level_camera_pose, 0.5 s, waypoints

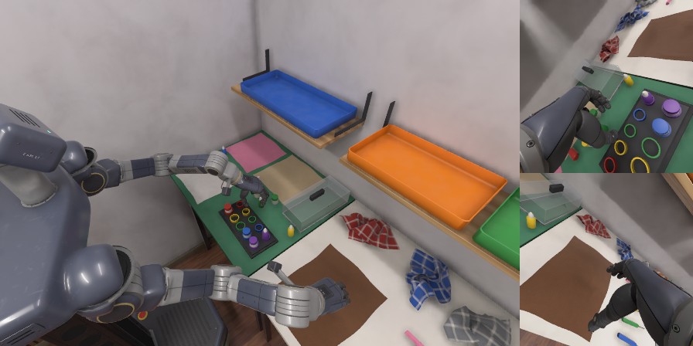R 118 753 265, 0 100 0, 83 0 56, 96, tips 15 -12 123, 21 106 124, 4 106 125, -13 107 122, -28 104 102. L -68 794 654, 0 100 -2, -100 0 -10, 44, tips 15 -17 124, 24 -76 125, 6 -76 125, -10 -40 66, -21 -39 60. Base. Camera 915, -4 69 72, 100 6 0
R529688316500600500583500556096t500500500i500500500m500500500r500500500l500500500 L483699413500600498400500490044t500500500i500500500m500500500r500500500l500500500 B500500500

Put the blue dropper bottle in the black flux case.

L464699459500600499422499437044
